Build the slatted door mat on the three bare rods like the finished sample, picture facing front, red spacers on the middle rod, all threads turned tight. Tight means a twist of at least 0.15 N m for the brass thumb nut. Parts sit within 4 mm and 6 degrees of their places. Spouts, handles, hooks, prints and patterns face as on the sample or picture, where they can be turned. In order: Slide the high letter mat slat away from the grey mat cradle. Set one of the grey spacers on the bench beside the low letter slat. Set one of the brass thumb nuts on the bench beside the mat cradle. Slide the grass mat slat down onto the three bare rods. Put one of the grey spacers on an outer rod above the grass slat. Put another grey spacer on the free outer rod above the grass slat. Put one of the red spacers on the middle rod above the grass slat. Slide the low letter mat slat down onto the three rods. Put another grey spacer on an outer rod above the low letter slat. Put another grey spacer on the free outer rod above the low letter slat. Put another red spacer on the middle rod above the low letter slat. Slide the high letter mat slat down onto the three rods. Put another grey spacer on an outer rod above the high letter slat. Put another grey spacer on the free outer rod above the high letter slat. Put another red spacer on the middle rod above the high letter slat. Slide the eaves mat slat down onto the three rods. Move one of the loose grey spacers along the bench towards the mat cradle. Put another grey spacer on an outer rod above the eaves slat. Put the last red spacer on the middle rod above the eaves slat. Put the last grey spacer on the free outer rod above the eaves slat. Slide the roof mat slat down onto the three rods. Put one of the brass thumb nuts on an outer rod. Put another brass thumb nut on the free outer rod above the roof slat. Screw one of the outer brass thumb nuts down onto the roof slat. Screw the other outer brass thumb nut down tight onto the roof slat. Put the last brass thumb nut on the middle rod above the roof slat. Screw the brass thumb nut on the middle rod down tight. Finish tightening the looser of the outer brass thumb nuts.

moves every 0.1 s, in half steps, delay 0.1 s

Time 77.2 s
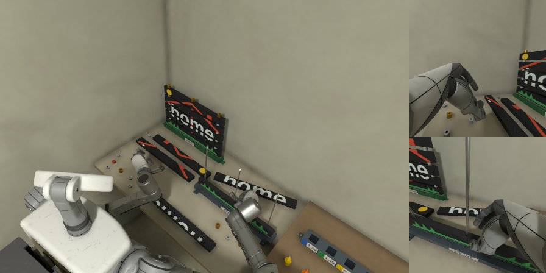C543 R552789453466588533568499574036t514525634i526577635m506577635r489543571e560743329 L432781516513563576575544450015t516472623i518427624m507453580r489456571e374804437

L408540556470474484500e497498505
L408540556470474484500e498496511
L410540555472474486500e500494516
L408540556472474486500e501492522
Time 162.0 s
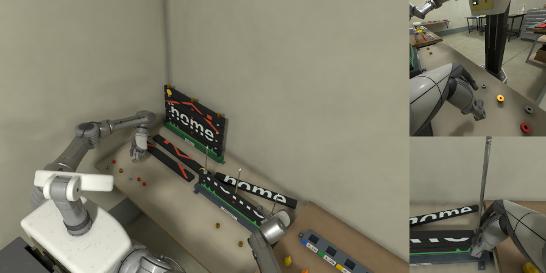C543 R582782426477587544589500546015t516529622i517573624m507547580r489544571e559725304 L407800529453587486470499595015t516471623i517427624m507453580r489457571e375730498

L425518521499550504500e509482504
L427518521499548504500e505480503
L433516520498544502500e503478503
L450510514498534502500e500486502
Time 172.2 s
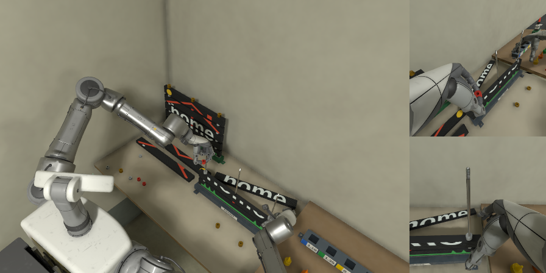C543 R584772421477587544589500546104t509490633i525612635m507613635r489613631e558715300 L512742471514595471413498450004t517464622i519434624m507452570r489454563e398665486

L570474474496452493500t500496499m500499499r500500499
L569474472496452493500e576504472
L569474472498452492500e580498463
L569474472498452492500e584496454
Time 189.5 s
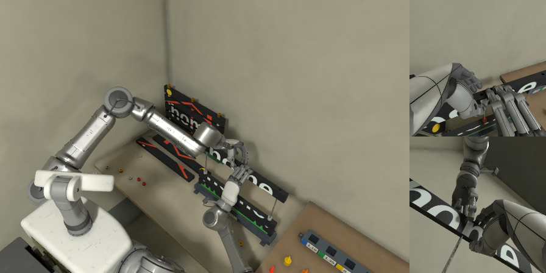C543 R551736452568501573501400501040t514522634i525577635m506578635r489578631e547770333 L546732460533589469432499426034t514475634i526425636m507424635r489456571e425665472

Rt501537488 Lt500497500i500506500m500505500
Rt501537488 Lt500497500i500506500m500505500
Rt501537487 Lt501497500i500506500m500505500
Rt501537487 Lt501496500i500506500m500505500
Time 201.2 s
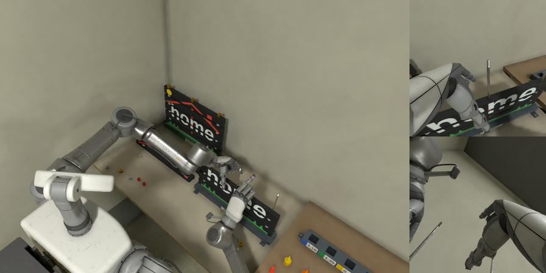C543 R554736433568501573501400501073t509490633i516611635m506547580r489543571e549763314 L542760463537588470432503427073t509510633i516388634m507453580r489457571e422700487

hold
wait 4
L483482498500506500500t500498500i500504501
L469462497500514500500t501494500i500509501
L450438495500524500500t501491500i500512501
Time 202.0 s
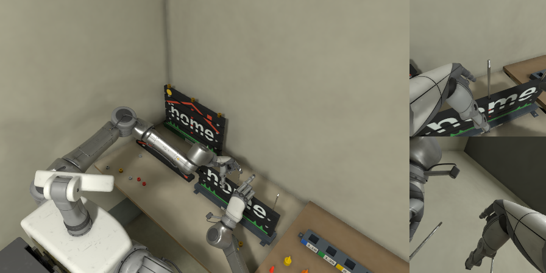C543 R554736433568501573501400501073t509490633i516611635m506547580r489543571e549763314 L540758463536588469430503429071t509508633i516390635m507453580r489457571e418697488

L437424494500532500500t502490500i500511500
L431414493500536502500t502490500i500510498
L429412494498538502500t502490498i500510495
L427414494498538502500t502490495i500510492
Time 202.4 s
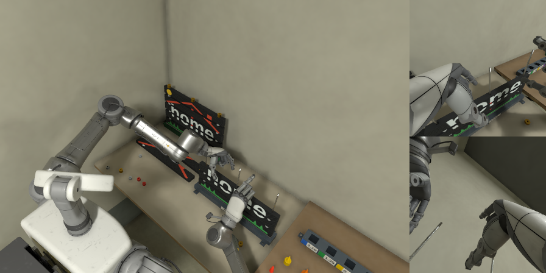C543 R554736433568501573501400501073t509490633i516611635m506547580r489543571e549763314 L527743461528588462416503446050t511496633i516406634m507453580r489457571e405681490

L426422499498538502500t502490492i500510491
L422448508500538502500t502490491i500510494
L418478517500538502500t502490494i501510497
L415514532498538502500t502491497i501509499
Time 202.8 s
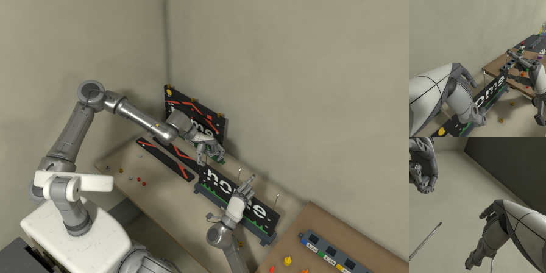C543 R554736433568501573501400501073t509490633i516611635m506547580r489543571e549763314 L512730462516588456405502470030t514482624i516419624m507453580r489457571e390671491

L413538540498538502500t501493499
L410552545498538502500
L410554545498538502500t501496500e450580526
L409554543498538502500t499503501i500501500e455574519
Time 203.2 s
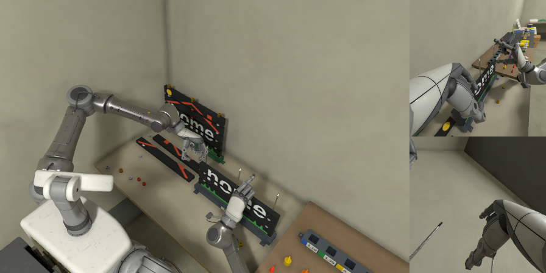C543 R554736434568501573501400501073t509490633i516611635m506547580r489543571e549763314 L493738470503588453400502496018t516474622i517427624m507453580r489457571e377687497

L411554543498538502500t500501499i501504498m500500499r500500499e460568513
L411556543498538502500t500498500i500501500m500500501r501500500e465564510
L410554545498538502500t500496499i500502500m500499500r500500499e471554507
L410556545498538502500t500494499i500503499m500500498r500500498e479550505
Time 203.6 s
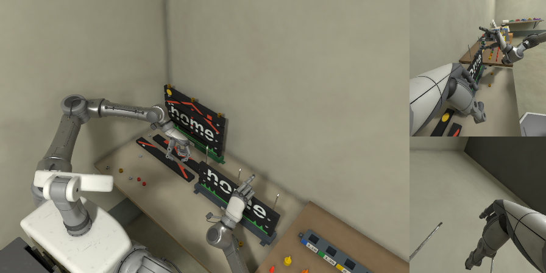C543 R554736433568501573501400501073t509490633i516611635m506547580r489543571e549763314 L475749479490588454403501522017t516474622i518428623m507453580r490457571e368699499

L410556545498540502500t500498500i500499500m500499500r500500501e484550504
L411556543498538502500m500500501r500500501e486542501
L411554543498538502500e492538502
L411556543500538502500e494536501
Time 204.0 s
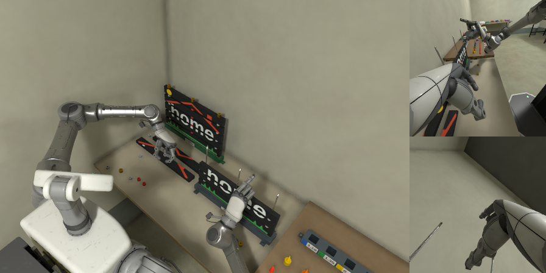C543 R554736434568501573501400501073t509490633i516611635m506547580r489543571e549763314 L456761489478588457412501547015t516471622i518428623m507453580r489457571e363707500

L411556543501540504500e500532502
L411556543501538504500e500532500
L411554541498538502500e500528500
L409556541498538502500
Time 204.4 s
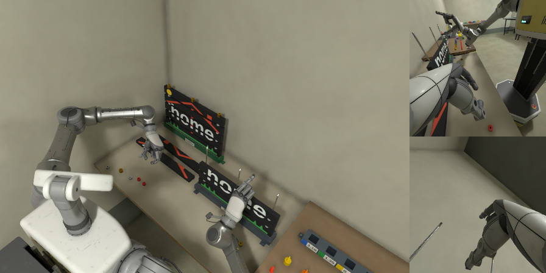C543 R554736434568501573501400501073t509490633i516611635m506547580r489543571e549763314 L438772498467588465427500569015t516471622i518427623m507453580r489457571e361713499

L409554541501540504500
L411554541501540504500
L411556541500538502500
L411556541500538502500e502524498
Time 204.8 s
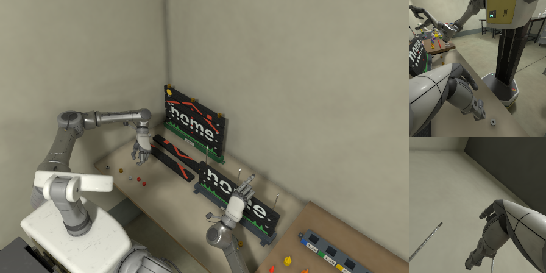C543 R554736434568501573501400501073t509490633i516611635m506547580r489543571e549763314 L419784507458587475449501586015t516471622i518427623m507453580r489457571e359719499

L409554541501538504500e502522498
L409554541501538504500e502522498
L411556541500538502500e504514499
L414552538500538502500e506508501
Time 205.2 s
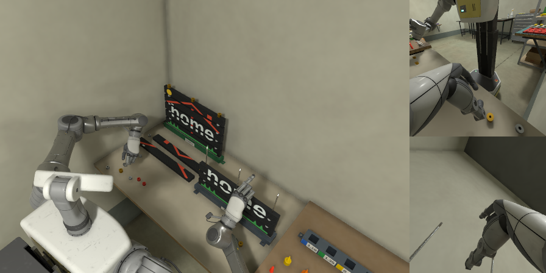C543 R554736434568501573501400501073t509490633i516611635m506547580r489543571e549763314 L400795517453587486473500596015t516471622i518427623m507453580r489457571e358722498

L420546535501534504500e508500500
L438534526501526504500e508502500
L459522518502518502500e506502501
L481510508
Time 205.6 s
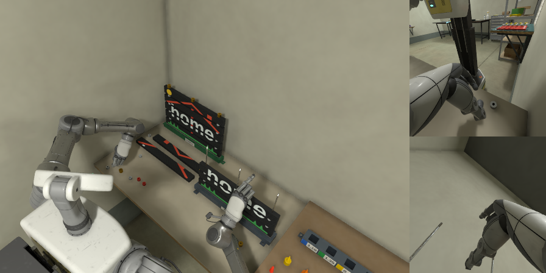C543 R554736434568501573501400501073t509490633i516611635m506547580r489543571e549763314 L386804524450587496493501600015t516471622i518427623m507453580r489457571e358722498

L492502502
hold
hold
hold
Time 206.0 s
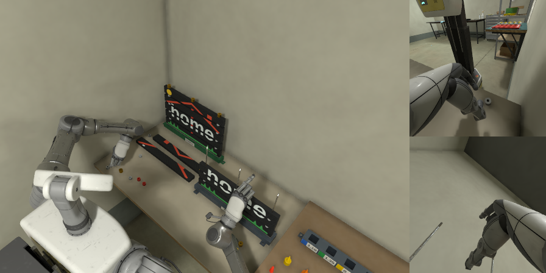C543 R554736434568501573501400501073t509490633i516611635m506547580r489543571e549763314 L384805525450586498496500600015t516471622i518427623m507453580r489457571e358722498

hold
L502498498
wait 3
L496506499
L489514498
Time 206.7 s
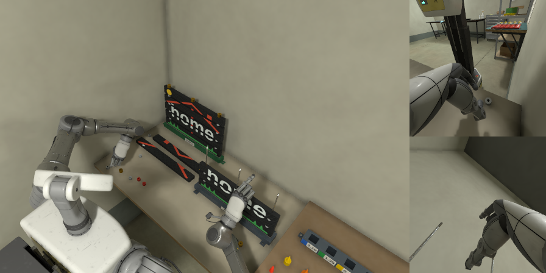C543 R554736434568501573501400501073t509490633i516611635m506547580r489543571e549763314 L384805525450586498496500600015t516471622i518427623m507453580r489457571e358723498

L483524498
L479532499
L479534497
L479532499
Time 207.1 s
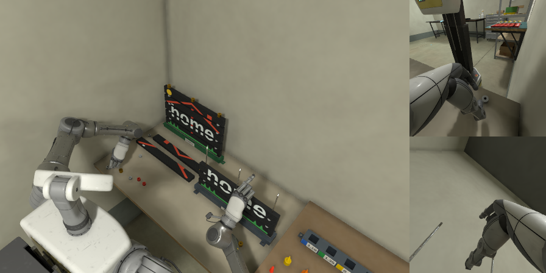C543 R554736434568501573501400501073t509490633i516611635m506547580r489543571e549763314 L381811525450586498496500600015t516471622i518427623m507453580r489457571e357726498

L483526498
L487518497t500498500i500502500
L493508497t501495500i500505500
L496504499t501495500
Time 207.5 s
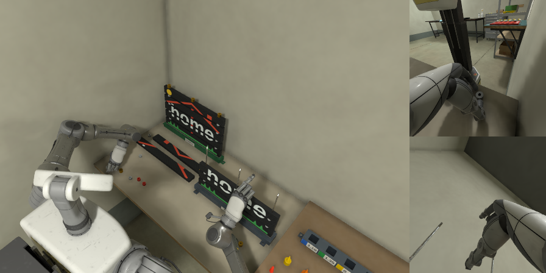C543 R554736434568501573501400501073t509490633i516611635m506547580r489543571e549763314 L378816525450586498496500600013t516470622i518428624m507453580r489457571e357729497

Lt501495500i501505500
Lt501495500i501505500
Lt501495500
Lt500499500i500501500
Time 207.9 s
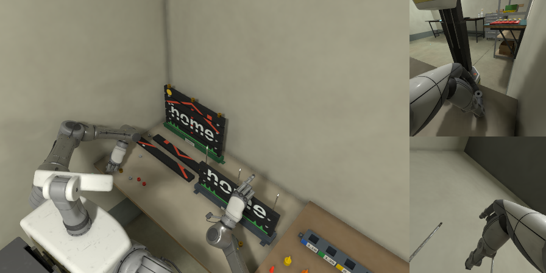C543 R554736434568501573501400501073t509490633i516611635m506547580r489543571e549763314 L378816525450586498496500600005t517465622i519434624m507453580r489457571e357729497

Lt500497499i500503498m500500499r500500499
L498502498t500496498i500505497m500500496r500500497
Lt500495499
Lt500496499i501504499m500500497r500500497
